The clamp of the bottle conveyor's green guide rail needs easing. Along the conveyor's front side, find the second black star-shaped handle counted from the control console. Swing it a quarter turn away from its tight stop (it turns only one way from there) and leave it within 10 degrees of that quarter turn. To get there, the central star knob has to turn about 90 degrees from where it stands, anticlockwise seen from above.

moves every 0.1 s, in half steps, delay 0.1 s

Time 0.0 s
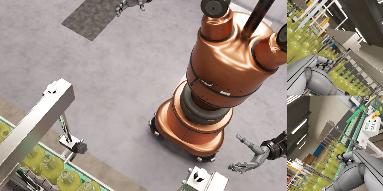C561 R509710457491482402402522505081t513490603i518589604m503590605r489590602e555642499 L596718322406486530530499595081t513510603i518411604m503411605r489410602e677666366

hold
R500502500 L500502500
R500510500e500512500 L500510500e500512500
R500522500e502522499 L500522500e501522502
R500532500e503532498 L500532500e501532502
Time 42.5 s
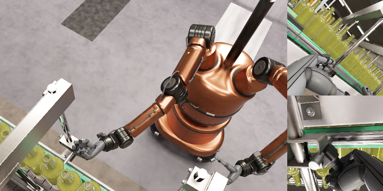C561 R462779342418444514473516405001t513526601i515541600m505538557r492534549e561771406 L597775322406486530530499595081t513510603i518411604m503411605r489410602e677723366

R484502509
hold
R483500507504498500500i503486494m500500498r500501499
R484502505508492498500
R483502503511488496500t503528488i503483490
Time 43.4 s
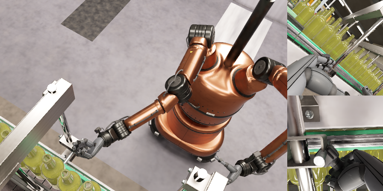C561 R461779340414449493490529405000t514526601i516538598m505538556r491536546e564766404 L596775322406485530530499595081t513510603i518411604m503411605r489410602e677723366

R485506495520478491500
R485506495519478493500
R487506494518478494500
R488506495515484494500
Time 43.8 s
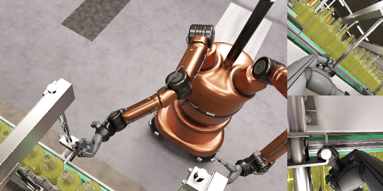C561 R461780339414456474506540409000t514526601i516538598m505538555r491536546e564760405 L597775322406486530530499595081t513510603i518411604m503411605r489410602e677723366

R488506495511490496500
R489506497508492498500
R489506497504494500500
hold
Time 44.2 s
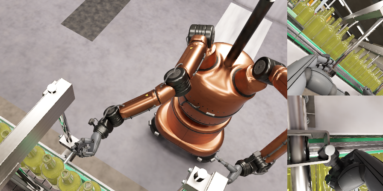C561 R462780338416463462518547414000t514526601i516538598m505538555r491536546e562756406 L596775322406486530530499595081t513510603i518411604m503411605r489410602e677723366

hold
R493504500t502521493i502489495
R497504499t501507498i501496498m500500499
R501504502t500499500i500501500m500500499 L497502499
R504502502t500498500i500503500m500500499
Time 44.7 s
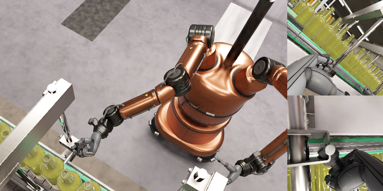C561 R462780338416463461519548414002t514524601i516539599m505538555r491536546e562756406 L596775322406486530530499595081t513510603i518411604m503411605r489410602e677723366

R507500500t499497500i499504501m500500499
R510496501t499483502i498525506m500500502r500499504
R513492499t498467501i497546505m500498505r500497505
R514486496t499468499i498545501m500499505r500498506
